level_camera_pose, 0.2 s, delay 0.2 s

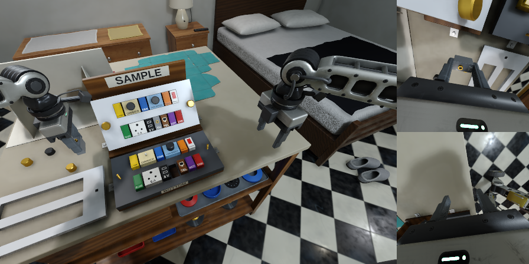R 205 388 334, 0 100 1, 40 0 -92, 62. L -367 419 330, 0 100 1, 40 0 -92, 43. Base. Head -8 48. Camera 505, 0 75 66, 100 0 0
R551597334500600501540500408062 L408605333500600501540500408043 B500500500 E500500

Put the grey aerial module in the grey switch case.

L427602316500600500539500408033
